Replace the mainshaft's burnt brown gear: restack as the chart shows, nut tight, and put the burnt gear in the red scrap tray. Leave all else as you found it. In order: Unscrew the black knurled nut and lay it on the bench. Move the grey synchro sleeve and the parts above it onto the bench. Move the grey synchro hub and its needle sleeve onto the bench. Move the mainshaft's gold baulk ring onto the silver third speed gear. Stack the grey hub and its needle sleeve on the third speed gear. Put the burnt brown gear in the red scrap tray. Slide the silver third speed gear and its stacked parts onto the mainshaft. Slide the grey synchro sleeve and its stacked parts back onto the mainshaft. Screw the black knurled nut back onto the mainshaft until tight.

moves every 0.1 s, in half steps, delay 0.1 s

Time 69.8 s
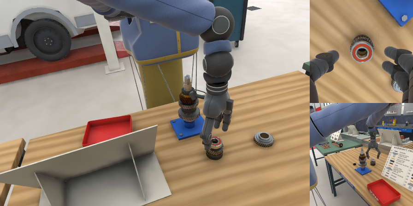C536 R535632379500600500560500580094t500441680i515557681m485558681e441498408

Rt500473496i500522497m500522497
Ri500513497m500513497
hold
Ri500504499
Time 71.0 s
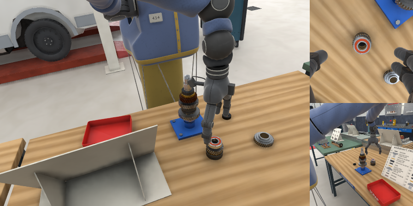C536 R535617379500600500550500587120t500426677i515569678m485569678e439489412

R499400511500476500500t500507500i500488500m500488500
R496400516501474502500t500508500i500488500m500488500
R492402525501472502500t500509500i500488500m500488500
R488408540501470502500t500509500i500488495m500488496e481442540
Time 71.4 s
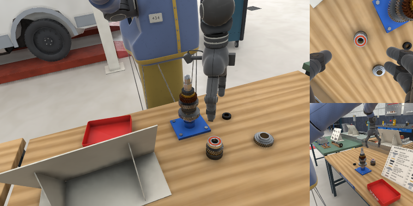C536 R534596381500600499532500595097t500435677i515554678m485554678e436476420

R481420554501470502500t500510500i500488490m500488491e474444542
R475438571501470502500t500510500i500488485m500488485e462454537
R468458583502470501500t500510500i500495493m500495493e453466533
R465480590502472501500t500511494i500497493m500496493e451478527
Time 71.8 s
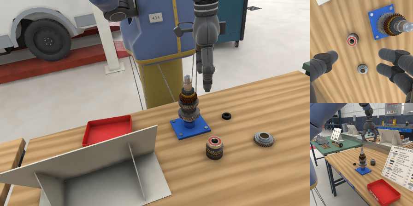C536 R529581394500600499510501600068t500446677i515537666m485537666e429464429

R466496591502474501500t500512488m500499496e452490521
R469512587502476501500t500512484e457498511
R473526577502476501500t500509495i500497498m500497498e464506503
R481542554502478499500t500499501i500500499m500500499e479516491
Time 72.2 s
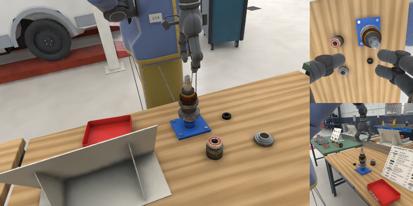C536 R521581412500600499490501600051t500462663i515535662m485535662e419460434

R488556532502480499500t500500498i500501500
R496564516501480502500t500503499i500498500m500498500
R502566506501482502500t500509497i500493499m500493499
R503564503500484500500t500500498i500500501m500501501
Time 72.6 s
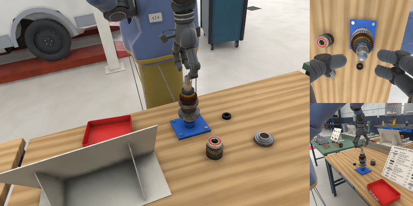C536 R518594418500600499475500597047t500464663i515534661m485534661e418464431

R501564504500486500500t500497497i500503501e508536473
R501562502500486500500e510534475
R502556501499486498500m500502500e509532477
R501542502499490498500e503526481
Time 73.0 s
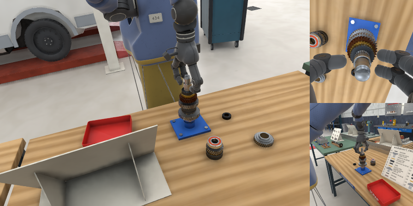C536 R518608418500600500464500593049t500463660i515535662m485535662e421471425

R501528504e502522485
R501516504500498500500
R501514502
R502512501
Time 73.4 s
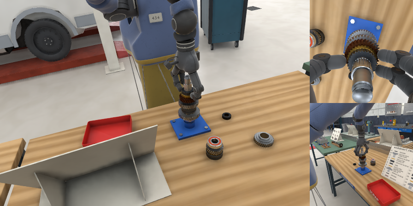C536 R518614418500600500461500592050t500463660i515535662m485535662e423475422

R502510501
hold
R501506502
Ri500499501
hold
R502504501t500501500i500499500m500495499
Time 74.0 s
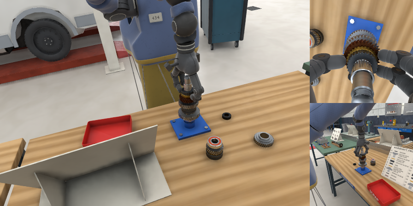C536 R518615418500600501461499592050t500463660i515536661m485536661e423476421

R502500501
R501496502498498501500
R501496502498500501500m500495500
R502496501498504501500m500495500
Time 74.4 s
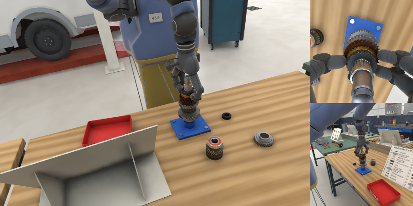C536 R518615418500600500460500592048t500463660i515535661m485533660e423476421

R502496501500502500500m500495500
R502498501500498500500m500495500
Rm500495500
R501498502498502501500t500502499i500498499m500498499
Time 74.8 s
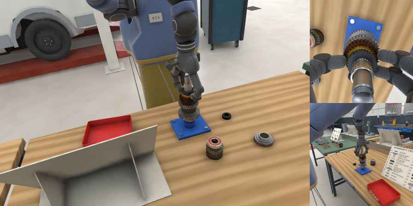C536 R518615418500600500460500592046t500464660i515535661m485530660e423476421

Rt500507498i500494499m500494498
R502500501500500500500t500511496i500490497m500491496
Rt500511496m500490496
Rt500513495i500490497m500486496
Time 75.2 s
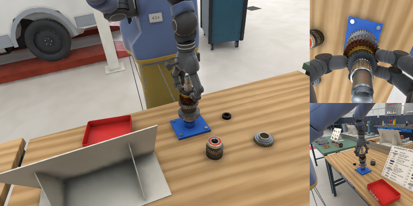C536 R518615418500600500461500592042t500466659i515532660m485530660e423476421

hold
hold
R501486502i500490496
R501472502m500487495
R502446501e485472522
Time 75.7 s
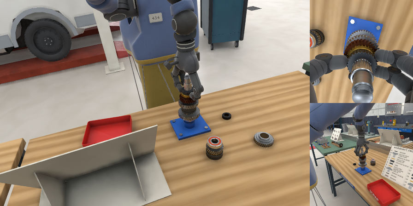C536 R518613418500600500461500592041t500466659i515530660m485529661e423475422

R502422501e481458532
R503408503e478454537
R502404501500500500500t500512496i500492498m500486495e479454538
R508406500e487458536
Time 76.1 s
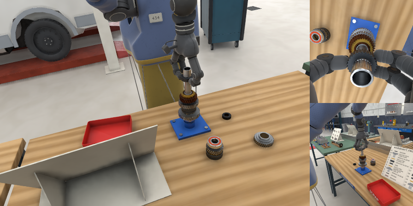C536 R518598418500600500461500592037t500469658i515528659m485528660e419467428

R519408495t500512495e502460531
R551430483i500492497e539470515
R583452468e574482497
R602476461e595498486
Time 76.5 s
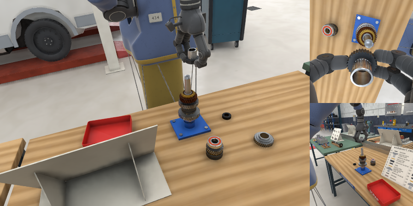C536 R526581415500600500461500592037t500469659i515528660m485528661e421458435

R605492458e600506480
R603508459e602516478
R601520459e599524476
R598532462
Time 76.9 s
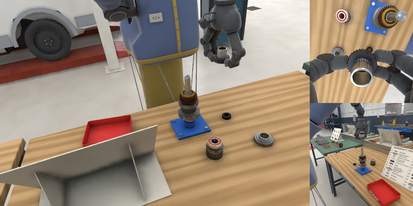C536 R548581406499600501461499592037t500469659i515528660m485528661e443458432

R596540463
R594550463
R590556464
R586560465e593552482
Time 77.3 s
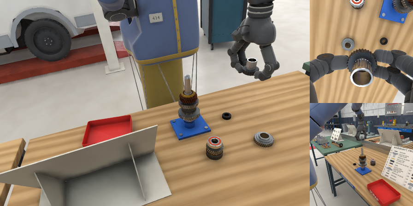C536 R568591397499600501461499592037t500469659i515528660m485528661e465466427

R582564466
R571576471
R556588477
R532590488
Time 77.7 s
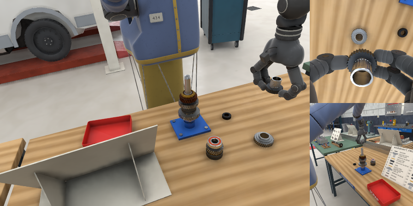C536 R585606391499600501461499592037t500469659i515528660m485528661e484478424

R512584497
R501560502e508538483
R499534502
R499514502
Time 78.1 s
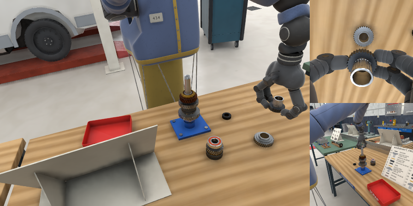C536 R588622389500600500461499592037t500469659i515528660m485528661e490490420

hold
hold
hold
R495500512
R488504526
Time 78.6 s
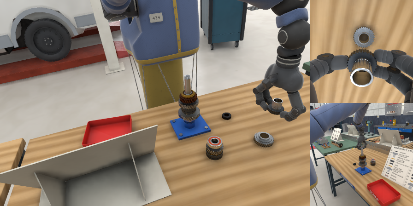C536 R587624389500600500461500592037t500469659i515528660m485528661e490491419

R475512548
R463518565
R455524580
R451528589e462502489
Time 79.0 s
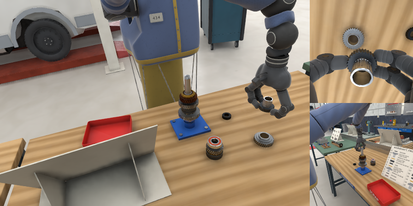C536 R582627398500600499461501592037t500469659i515528660m485528661e485490418

R448530594e466504490
R448528594e468508488
R452526587t500512495m500486493e474512488
R459522575e481512490
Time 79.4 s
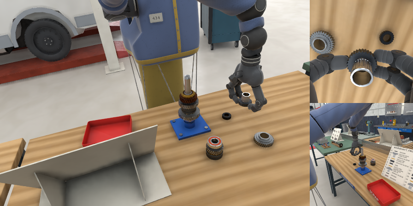C536 R571633417500600499461501592037t500469659i515528660m485528661e476490415

R472516553e488510493
R484508533
R494502516
hold
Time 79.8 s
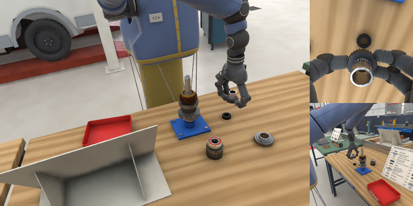C536 R564637429500600499461501592036t500469659i515528660m485528660e473492414

R501498502
R501498502
hold
hold
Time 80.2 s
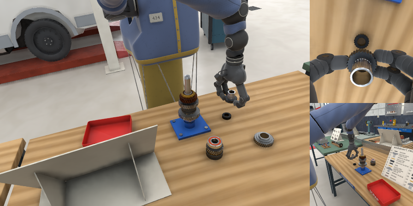C536 R563638429500600500461500592036t500469659i515528660m485528660e473492414

R498506501
R493518498
R486538493
R482552492
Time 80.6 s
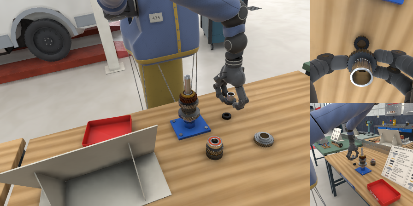C536 R562641429500600500461500592036t500469659i515528660m485528660e473493413

R486554495e500538485
R496548499e510534489
R501532502e508528492
R501522502e504522493
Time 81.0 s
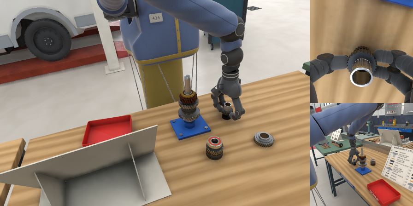C536 R560652427500600500461500592036t500469659i515528660m485528660e474501410

R501516502e503516495
R501510502
R501504502
hold
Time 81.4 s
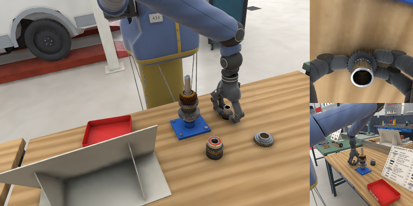C536 R560656427500600500461500592036t500469658i515528660m485528660e475504409

hold
R502500501500498500500t500506498i500496499m500492497
R502498501t500500501i500499500m500499500
R501496504500500500500t500498500i500501500m500501500
R501498504500502500500t500497500i500503500m500502500
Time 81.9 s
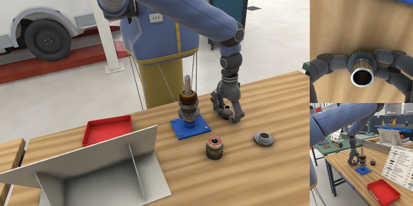C536 R560656427500600500460500592038t500468658i515529660m485528660e475504409

Rt500497500i500504500m500504500
R502498501t500496502i500506502m500507502
Rt500497503
Ri500503502
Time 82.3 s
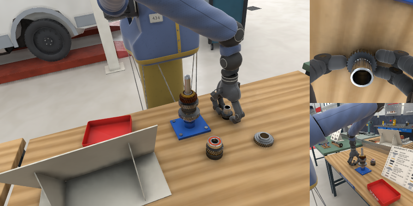C536 R560656427500600500461500592045t500464659i515533660m485532661e474504409

hold
hold
R501480502t500501499m500499499
R501458502i500500499
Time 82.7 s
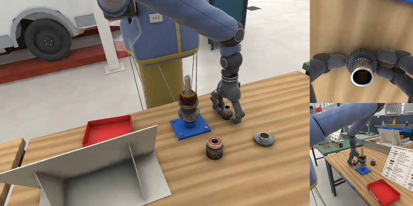C536 R560655427500600500461500592051t500462661i515536662m485536662e474504409

R501422502e481448515
R501394504e475428525
R501370502e467416531
R497364503e461416535
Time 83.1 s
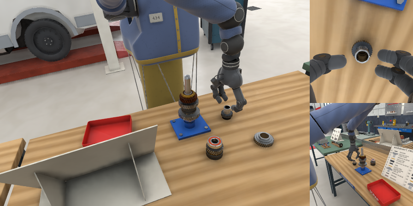C536 R560634427501600499461501592049t500464660i515536661m485535661e468488415

R494360500e456416538
R489362499e453420541
R479362497e447424543
R470364495e439428545
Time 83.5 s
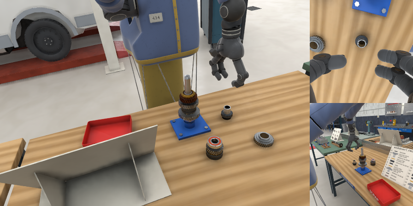C536 R558608427501600499461501592049t500464660i515536661m485535661e460474421

R450372492e425434546
R431386487e412444543
R402418480e396464535
R384458476e387486525
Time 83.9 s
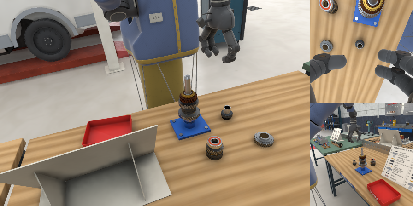C536 R542581424501600499461501592049t500464660i515536661m485535661e437458433

R379498473e391508512
R390526475e407522501
R430558485e448534484
R468580496
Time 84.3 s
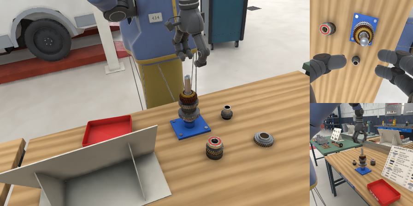C536 R521584418501600500461501592049t500464660i515536661m485535661e419459434

R492590500
R501588502
R501584502e520546464
R499576502
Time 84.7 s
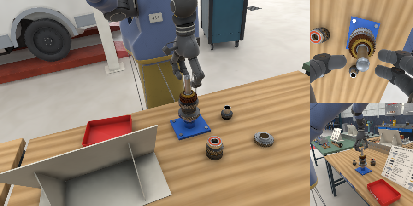C536 R519603418500600500461500592049t500464660i515536661m485535661e419469427

R501552504
R501532504
R501520504
R501516502
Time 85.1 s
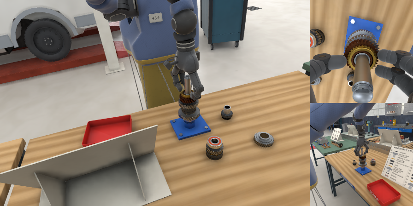C536 R518615418500600500461500592049t500464660i515536661m485535661e422477421

R502506501
hold
Ri500499501m500500501
Rt500499501
Ri500499500m500495499
R502498501500498500500t500500501
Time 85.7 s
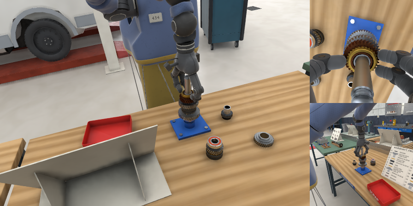C536 R518615418500600500461500592050t500463660i515536661m485535661e422477421

R502492501
hold
Rm500495500
Rm500495500
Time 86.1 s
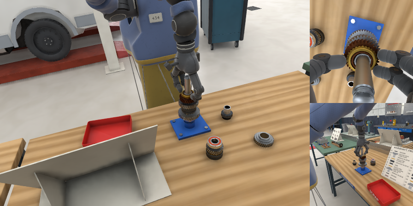C536 R518615418500600500460500592048t500463660i515535661m485531660e422477421

Rm500495500
Rt500502499i500499500m500499499
Rt500504498i500497499m500498498
hold
Rm500497499
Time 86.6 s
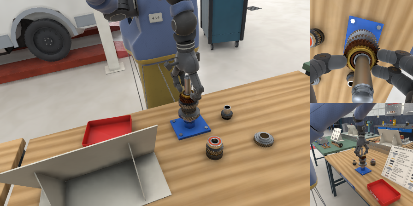C536 R518614418500600500460500592044t500465660i515534661m485529660e422477421

Rt500504499i500496499m500495499
Ri500497499
Ri500497499
Rt500504498m500494498
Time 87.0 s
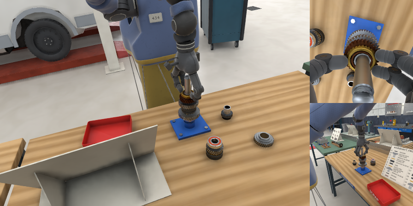C536 R518614418500600500460500592041t500466659i515531660m485529660e422477421

Rt500505498i500497499m500493498
Rt500506498
hold
R501492502
R501486502t500507497i500496498m500491497
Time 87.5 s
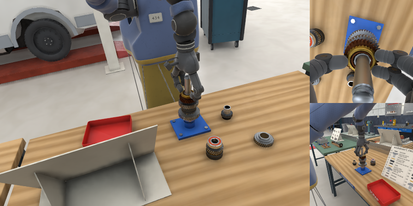C536 R518614418500600500460500592041t500466659i515531660m485529660e422477421

R501482504
R501478504t500509497i500495499m500490497e499486511
R502470501t500507497i500496499m500492497e497482513
R502462501
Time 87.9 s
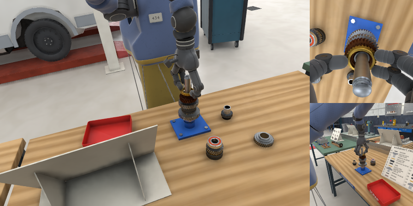C536 R518611418500600500460500592041t500466659i515530659m485529660e421474423

R501464504t500508497
R501474502
hold
hold
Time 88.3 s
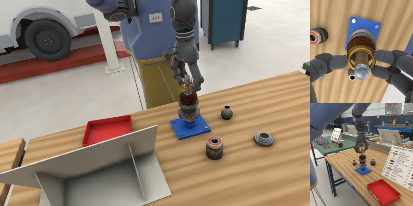C536 R518605418501600500460500592040t500466660i515530660m485528660e419471425

R503498503
hold
R501494504
R501486502
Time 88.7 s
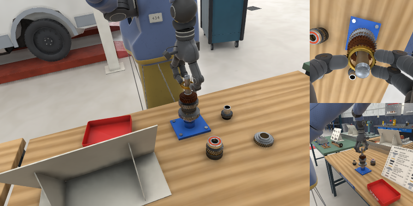C536 R518605418500600500460500592040t500466660i515530660m485528660e420471425

R501474502499502502500
R502452501
R505430503500500500500e487466528
R505418503e484460535
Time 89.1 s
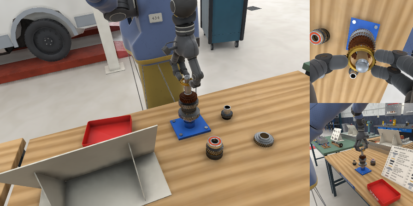C536 R518599418500600500461500592040t500466660i515530660m485528660e419468428

R512416499
R542430487t500508496
R574448473t500509496i500496499m500491497
R592472464t500510495i500495499e586490490
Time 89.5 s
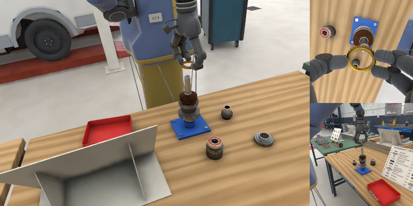C536 R522582417501600500461501592040t500466660i515530660m485528660e419460434

R600490462t500509496i500496499e595498486
R598506464t500508496m500492498e596512479
R594518465t500509496m500491497e593522476
R590532466t500510496i500495499e590532475
